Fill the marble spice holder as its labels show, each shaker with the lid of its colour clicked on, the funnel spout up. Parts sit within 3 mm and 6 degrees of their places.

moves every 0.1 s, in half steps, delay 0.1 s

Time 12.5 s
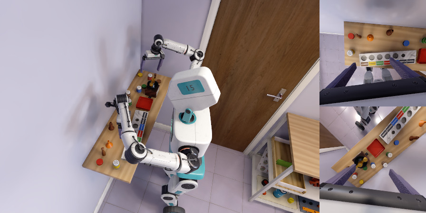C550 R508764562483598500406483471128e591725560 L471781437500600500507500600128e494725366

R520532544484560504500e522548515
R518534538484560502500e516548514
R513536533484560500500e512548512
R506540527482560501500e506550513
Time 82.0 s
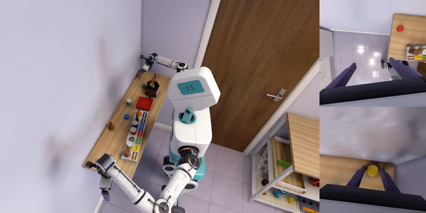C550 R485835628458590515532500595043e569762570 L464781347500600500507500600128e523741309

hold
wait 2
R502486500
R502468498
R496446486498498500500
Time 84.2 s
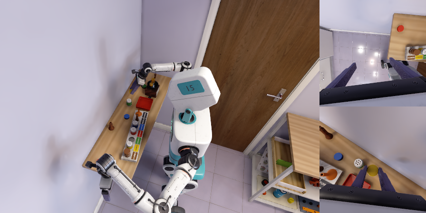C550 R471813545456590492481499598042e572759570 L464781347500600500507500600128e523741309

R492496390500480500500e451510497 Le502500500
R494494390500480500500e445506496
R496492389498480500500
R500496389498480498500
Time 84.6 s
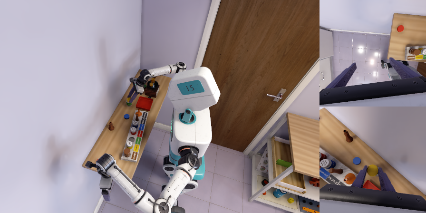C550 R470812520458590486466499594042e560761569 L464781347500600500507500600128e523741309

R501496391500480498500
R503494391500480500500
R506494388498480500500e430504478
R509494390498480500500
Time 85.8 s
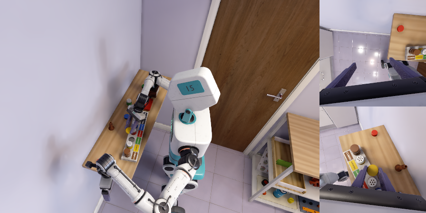C550 R476809446470590468428500569042e510764538 L464781347500600500507500600128e523741309

R510518428498488500500
R506526455498492500500
R503526479498496500500
R501518494
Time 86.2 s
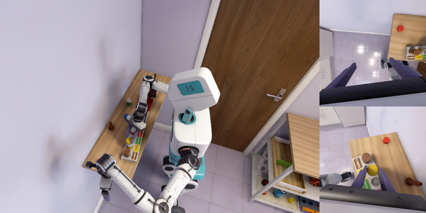C550 R478813433472590465422500563042e505767530 L464781347500600500507500600128e523741309

hold
hold
hold
R500502500
R500506502
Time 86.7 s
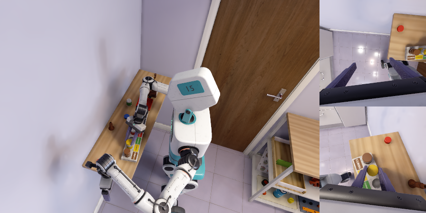C550 R478815432472590465422501563042e505768530 L464781347500600500507500600128e523741309

R502512500
R500514500
R500514500
R500514500500500500517
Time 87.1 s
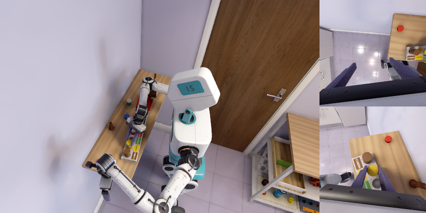C550 R478817432472590465422501563042e506769530 L464781347500600500507500600128e523741309

R500510500
R500506500
hold
hold
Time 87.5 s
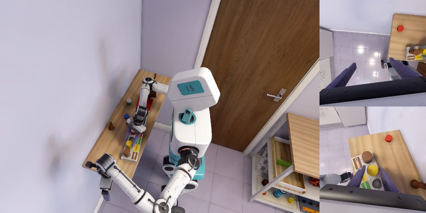C550 R478819432473590465422501563059e506770530 L464781347500600500507500600128e523741309

hold
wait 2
R500486500
R500474500
R497474494
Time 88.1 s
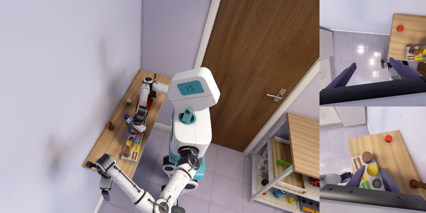C550 R478817433472590465422501563059e505769530 L464781347500600500507500600128e523741309

R492480489500500500461
R493488493
R498494498
R500498500
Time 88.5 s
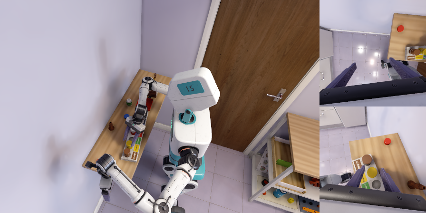C550 R477813431472590465422500563059e504767528 L464781347500600500507500600128e523741309

R500502500
R500508500
R500510500
R500512500
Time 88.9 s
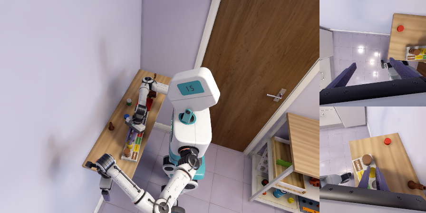C550 R477815431472590465422501563020e504768528 L464781347500600500507500600128e523741309

R500512500
R500516500
R500522500
R500532500
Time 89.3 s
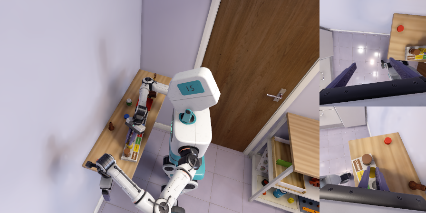C550 R477816431471589464422500563020e505769529 L464781347500600500507500600128e523741309

R500540502
R500546502
R500552502
R500550502505500495500
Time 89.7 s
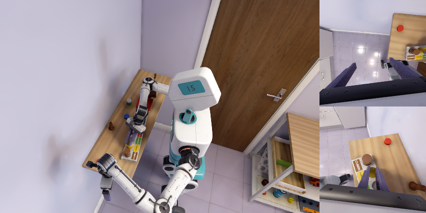C550 R477816431470588463422500563020e505770529 L465781347500600500507500600128e523741309

hold
hold
hold
R500518502
R500488502
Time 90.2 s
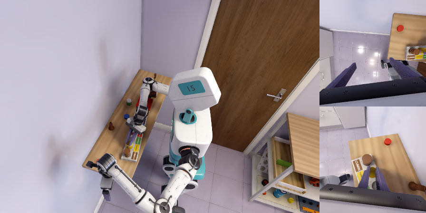C550 R477816431470588464422499562020e505769529 L465781347500600500507500600128e523741309

R498470500
R493460495
R471468482
R443478468e483482466
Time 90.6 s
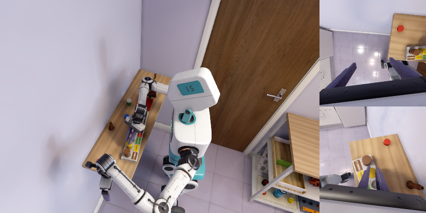C550 R476810430472590465422500562020e503765525 L464781347500600500507500600128e523741309

R425500456e479490452
R416520451500500500539
R412530450
R412532448
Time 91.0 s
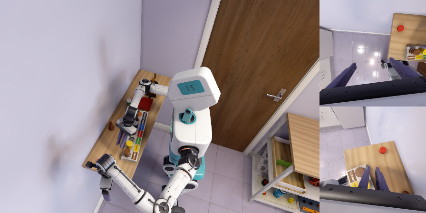C550 R459811420473590466422500562020e498765512 L464781347500600500507500600128e523741309

R412536448
R414538450
R423538456
R434536463
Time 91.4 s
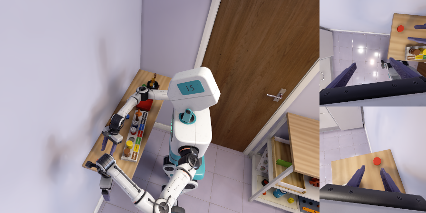C550 R440819409474590466422501562059e496767495 L464781347500600500507500600128e523741309

R454532474
R476526485
R489516495
hold
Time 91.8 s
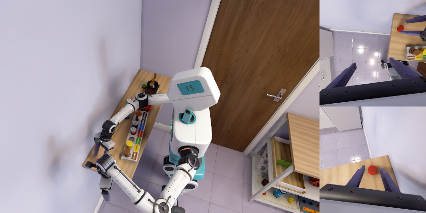C550 R432825404473590466422500562059e496769487 L464781347500600500507500600128e523741309

hold
hold
R500510500
R500522500
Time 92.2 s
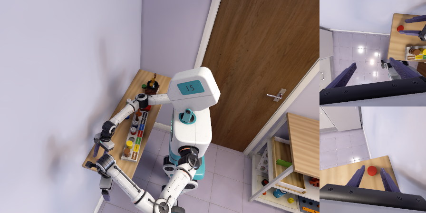C550 R431826404472590465422500563059e496770487 L464781347500600500507500600128e523741309

R500530500
R502532500
R500528500
R500520500500500500475
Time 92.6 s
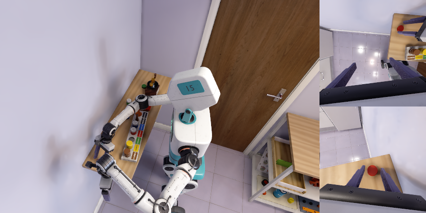C550 R432832404472590466422500562059e496773487 L464781347500600500507500600128e523741309

R500512500
R500506500
hold
hold
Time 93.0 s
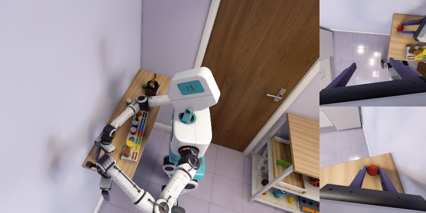C550 R431835404472590466422500563042e497774487 L464781347500600500507500600128e523741309

hold
hold
R500488500
R502474502
R510454511
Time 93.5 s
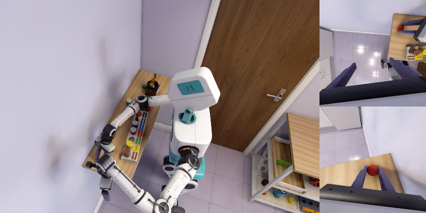C550 R432832404472590466422500562042e496772487 L464781347500600500507500600128e523741309

R521442523500498500500
R538444543500496500500
R553454561500494500500
R560464570500492498500
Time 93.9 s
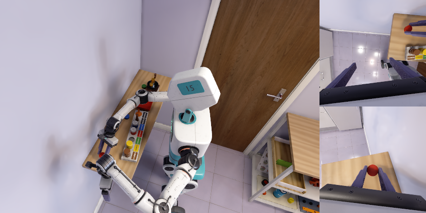C550 R440820413472589465421499561042e496768502 L464781347500600500507500600128e523741309

R565476574500492498500
R567482575500494498500
R567484575502494498500
R567484575502492498500
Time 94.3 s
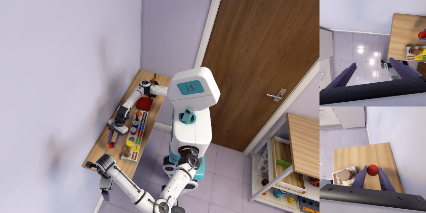C550 R454815430474589463418499557042e502767523 L464781347500600500507500600128e523741309

R567486575502492498500
R567486575499492496500
R567486575499492496500
R567488575502494498500
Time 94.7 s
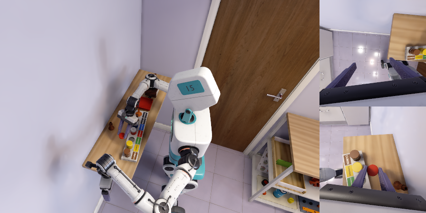C550 R469811447477589462415500552042e513767541 L464781347500600500507500600128e523741309

R565492572502494500500
R555504561500494498500
R543514546500494498500
R526522529
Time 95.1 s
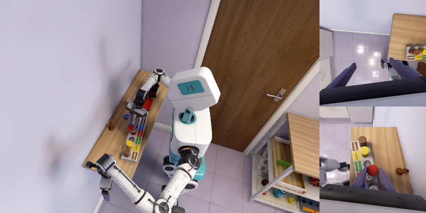C550 R481811460478589461413500548042e526767554 L464781347500600500507500600128e523741309

R512524512
R503516504
hold
hold
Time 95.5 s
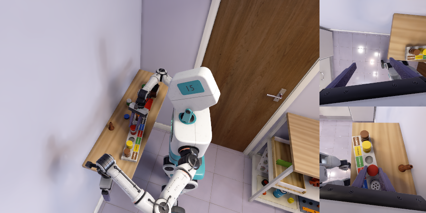C550 R483815462479590461412500548042e528768555 L464781347500600500507500600128e523741309

hold
R502504500
R502510500
R500514500
R500514500
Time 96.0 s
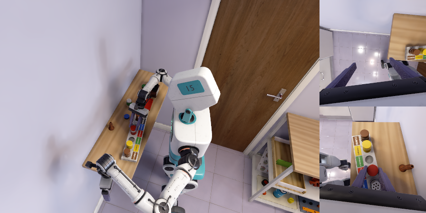C550 R483817462478590461412500548042e529769555 L464781347500600500507500600128e523741309

R500514500
R500514500500500500517
R500510500
hold
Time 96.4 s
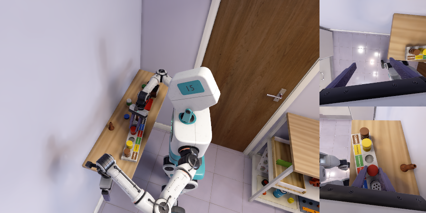C550 R483819462479590461412500548049e529770556 L464781347500600500507500600128e523741309

hold
hold
R500500500
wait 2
R500486500
R500472500
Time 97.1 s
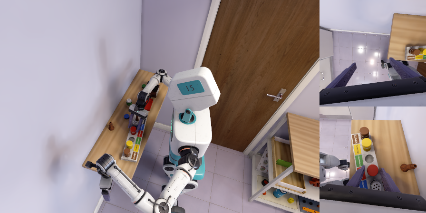C550 R483818462479590461412500548059e529770556 L464781347500600500507500600128e523741309

R497474492
R494482489500500500461
R495488491
R498492498
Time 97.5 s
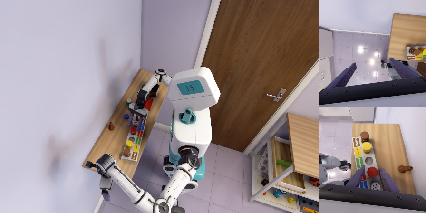C550 R482814460479589461412500548059e527768554 L464781347500600500507500600128e523741309

R500498500
R500504500
R500508500
R500508500
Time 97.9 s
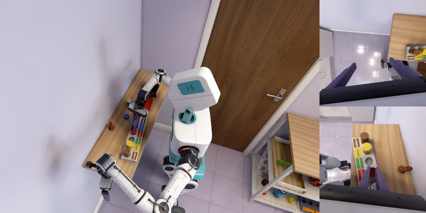C550 R482814460478589461412500548020e527768554 L464781347500600500507500600128e523741309

R500510500
R500514500
R500518500
R500522500
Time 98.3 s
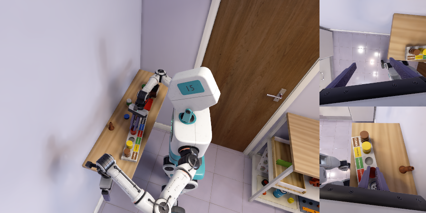C550 R482816460478589460412500548020e527769554 L464781347500600500507500600128e523741309

R500532502
R500540502e502508500
R500546502503500495500
R503550504
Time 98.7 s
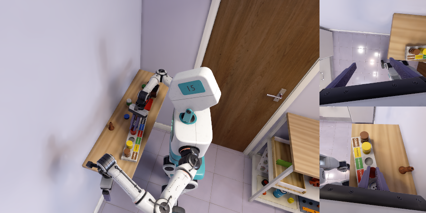C550 R482816460477588460412499548020e528769555 L465781347500600500507500600128e523741309

R500550502
R494504501500500500500 L494504501
hold
R495504497
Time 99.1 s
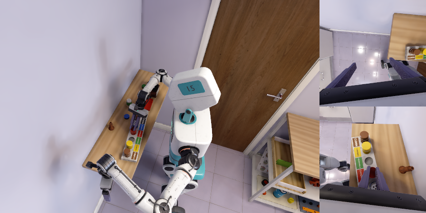C550 R481816460477588459412499548021e528769555 L464782347500600500507500600128e523741309

hold
hold
R498504500
hold
R500502502
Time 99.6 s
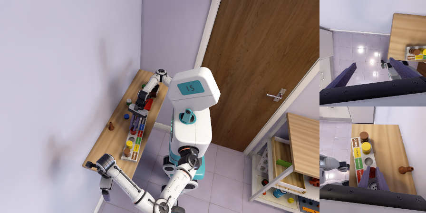C550 R481816460477588459412499548021e528769555 L464781347500600500507500600128e523741309

R500496502502500498500
R502488502503500495500
R502480502504500497500
R501474506
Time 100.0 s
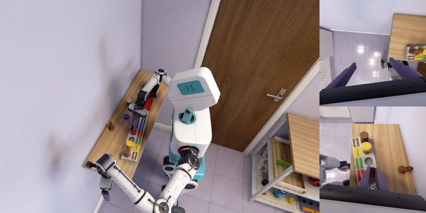C550 R482814460479589461412500548020e527768554 L464781347500600500507500600128e523741309

R495466521502500498500
R490462546504500497500
R486470571506500497500
R483486591507500495538
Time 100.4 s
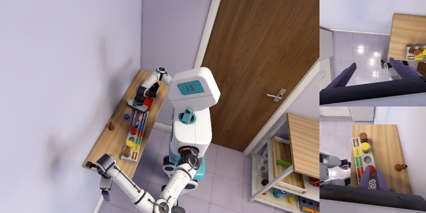C550 R480807468480590463412500548020e531764557 L464781347500600500507500600128e523741309

R482496600507500495500
R482504602510500497500
R480508602510500497500
R480508602509500495500e533490516
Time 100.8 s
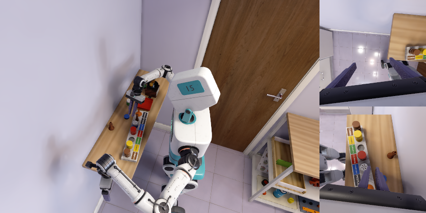C550 R476806490483593468412500548038e541763563 L464781347500600500507500600128e523741309

R480508604509500495500
R480508604508500497500 L500500500
R482510602510500497500
R482512602510500497500
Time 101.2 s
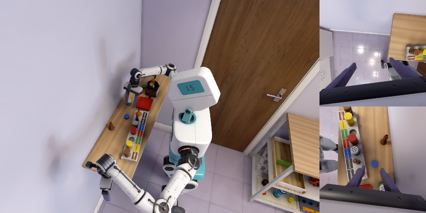C550 R472808513486595473412501548058e546762565 L464781347500600500507500600128e523741309

R483520591508502497500
R484528575508502497500
R489530550
R495528523504500499500
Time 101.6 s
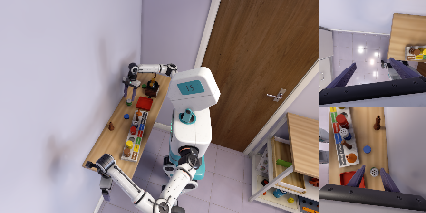C550 R468813531489597478412500548058e547763565 L464781347500600500507500600128e523741309

R499520508
hold
hold
R500508498
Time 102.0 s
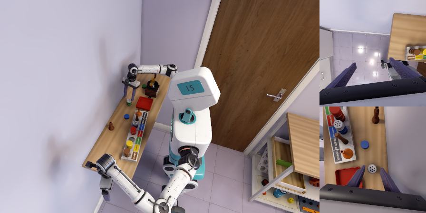C550 R468816533489597479412500548058e548764566 L464781347500600500507500600128e523741309

R500520498
R500532498
R500540498
R500538500
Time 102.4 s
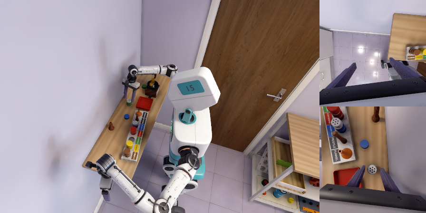C550 R468822533489597480412500548058e548765566 L464781347500600500507500600128e523741309

R500532500
R500524500
R502518500500500500475
R500512500
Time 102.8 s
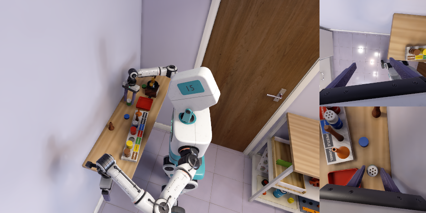C550 R468828533489597480412500548058e549767566 L464781347500600500507500600128e523741309

R500506500
R500502500
hold
hold
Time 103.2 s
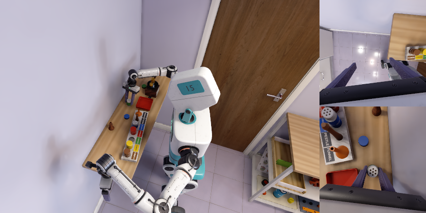C550 R468829533489597479412500548041e549767566 L464781347500600500507500600128e523741309

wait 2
R500486500
R501468496
R503448479
R507436461
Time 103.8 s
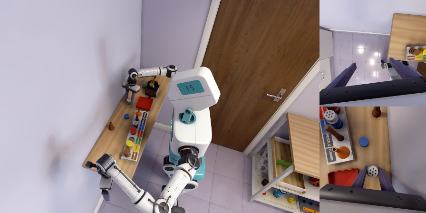C550 R468825532489597479412500548041e548765566 L464781347500600500507500600128e523741309

R509438434e481484495
R512450411e470484490
R514466399
R515474395
